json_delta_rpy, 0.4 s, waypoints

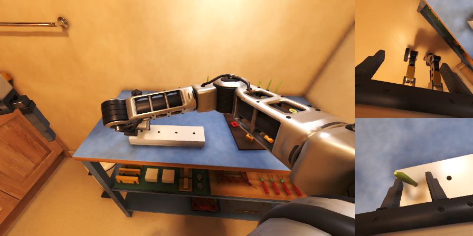R 526 -81 882, 53 -29 -80, -48 -88 0, 46. L 397 169 1054, 0 0 -100, 0 -100 0, 110. Camera 116 -38 1258, 68 -34 -65, -44 -90 0

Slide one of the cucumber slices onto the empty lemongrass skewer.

{"right": {"position": {"x": -27.8, "y": 6.7, "z": 15.7}}, "left": {"position": {"x": -0.1, "y": -0.1, "z": 0.1}}}
